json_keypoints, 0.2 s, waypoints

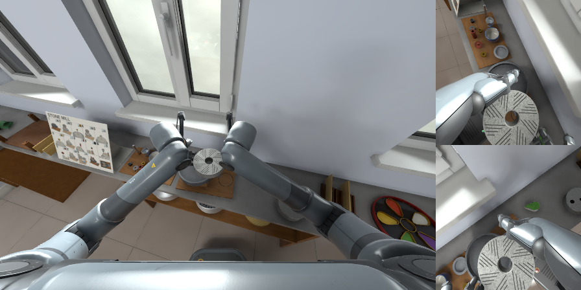R 489 9 297, 21 74 -64, 27 -67 -69, 8, tips 71 87 86, 29 108 119, 6 115 127, -18 110 120. L 486 70 300, 24 -74 -63, -25 -68 69, 8, tips 71 -87 86, 29 -108 120, 6 -115 127, -18 -109 120. Base. Head 0 50. Camera 128 0 781, 64 0 -77, 0 -100 0
{"right": {"points": [463.9, -80.2, 373.2, 485.7, 18.2, 306.6, 493.1, -0.3, 287.4], "thumb": [70.5, 87.3, 85.7], "index": [29.4, 108.1, 119.2], "middle": [5.6, 114.7, 126.7], "ring": [-18.2, 109.7, 120.1]}, "left": {"points": [457.2, 158.3, 376.0, 482.6, 60.3, 310.0, 489.6, 79.6, 290.3], "thumb": [70.7, -86.9, 86.1], "index": [29.4, -108.5, 119.6], "middle": [5.6, -115.3, 126.5], "ring": [-18.2, -109.4, 120.3]}, "base": [0.0, 0.0, 0.000], "head": [0.002, 0.873]}

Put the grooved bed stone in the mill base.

{"right": {"points": [485.5, -31.1, 381.8, 506.4, 70.9, 321.4, 512.1, 58.9, 306.4], "thumb": [70.8, 87.1, 85.7], "index": [29.6, 108.3, 119.1], "middle": [5.6, 84.8, 130.7], "ring": [-15.4, 74.8, 124.4]}, "left": {"points": [478.6, 178.1, 382.7, 504.6, 77.1, 322.5, 509.8, 89.3, 307.6], "index": [28.9, -108.4, 119.6], "middle": [5.6, -87.3, 130.5], "ring": [-15.2, -73.3, 124.3]}, "head": [0.005, 0.872]}
